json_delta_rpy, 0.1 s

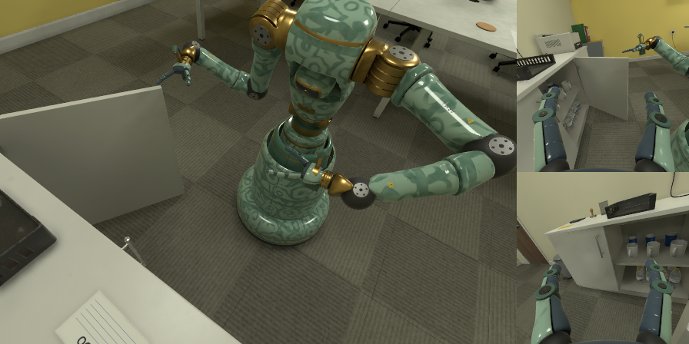R 277 -364 762, 93 37 -7, 35 -92 -19, 83, tips 0 -49 96, 0 49 97. L 385 58 814, 6 -100 -7, -98 -4 -20, 83, tips 0 50 96, 0 -49 97. Camera 741 174 1234, -56 -26 -79, -53 84 11

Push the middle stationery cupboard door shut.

{"right": {"position": {"x": -0.2, "y": 0.2, "z": 0.5}, "thumb": {"thumb_x": 0.0, "thumb_y": 1.0, "thumb_z": 0.0}, "index": {"index_x": 0.0, "index_y": -1.0, "index_z": 0.0}}, "left": {"thumb": {"thumb_x": 0.0, "thumb_y": -1.0, "thumb_z": 0.0}, "index": {"index_x": 0.0, "index_y": 1.0, "index_z": 0.0}}}
